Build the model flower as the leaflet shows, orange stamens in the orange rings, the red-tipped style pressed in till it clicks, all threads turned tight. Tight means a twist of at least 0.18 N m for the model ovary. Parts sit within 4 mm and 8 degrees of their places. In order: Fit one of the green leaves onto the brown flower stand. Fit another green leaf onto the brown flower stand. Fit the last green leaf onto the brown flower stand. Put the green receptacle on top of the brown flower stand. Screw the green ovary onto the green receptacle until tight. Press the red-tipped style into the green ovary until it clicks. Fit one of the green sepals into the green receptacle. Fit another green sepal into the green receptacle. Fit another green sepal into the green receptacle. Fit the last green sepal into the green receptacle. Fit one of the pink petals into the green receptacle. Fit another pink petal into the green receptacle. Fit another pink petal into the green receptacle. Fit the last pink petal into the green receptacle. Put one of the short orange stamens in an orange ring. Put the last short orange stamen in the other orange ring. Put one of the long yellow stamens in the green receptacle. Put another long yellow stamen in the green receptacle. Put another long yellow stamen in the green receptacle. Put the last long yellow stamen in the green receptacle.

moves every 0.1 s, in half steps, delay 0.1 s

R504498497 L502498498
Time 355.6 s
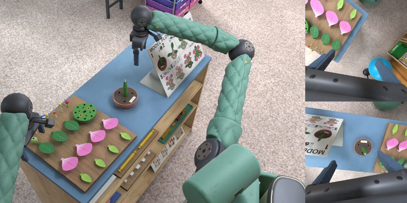C550 R499744520500600500475500403110e618733522 L409742395500600500476500403110e422708271

R504492497 L502492498
R504480497e487494506 L502482498e496490513
R502466498e489476506 L504466497e496474511
R503452495e487464506 L503452495e498460513
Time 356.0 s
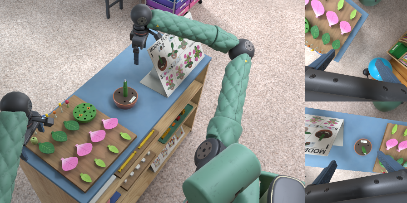C550 R499741520500600500475500403110e617732522 L409740396500600500476500403110e422706271

R503444495e481470507 L503444495e499458514
R504442497e481472509 L502442498e499458514
R502448498e485468507 L502448498e497460515
R502454498e487466506 L502456498e496462513
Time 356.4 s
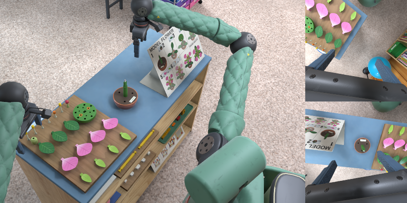C550 R499730520500600500475500403110e617723522 L409729395500600500476500403110e423696271

R502454498e489464504 L502456498e496462513
R504456497e489466504 L501456496e496464513
R503456495e489468506 L501456496e496464513
R503460495e491464504 L502458498e496464513
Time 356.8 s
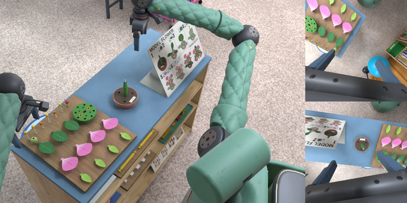C550 R499721520500600500475500403110e617713522 L409720395500600500476500403110e423687271

R504472497e494470503 L502472498e496472513
hold
hold
L502496498
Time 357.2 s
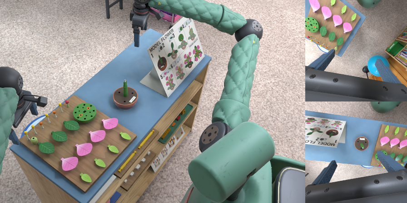C550 R499717520500600500475500403110e618705522 L409715395500600500476500403110e422680271

hold
hold
B500500499
B500500489
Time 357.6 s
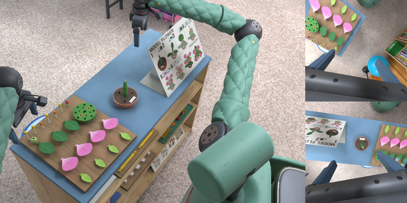C550 R499717520500600500475500403110e618706522 L409715396500600500476500403110e423680271

B500500472
B500500457
B500500447
B500500447
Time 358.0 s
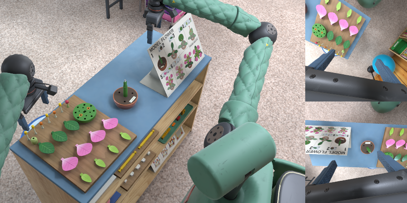C550 R518717527500600500466500406110e633705518 L416715412500600500466500406110e418680284

B500500453
B500500468
hold
hold
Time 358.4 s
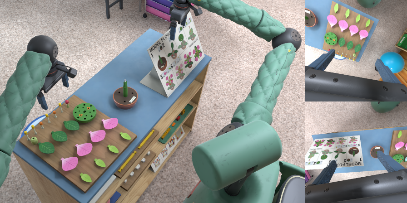C550 R541717533500600500455500410110e656706510 L426715430500600499456500410110e413680304

hold
hold
hold
hold
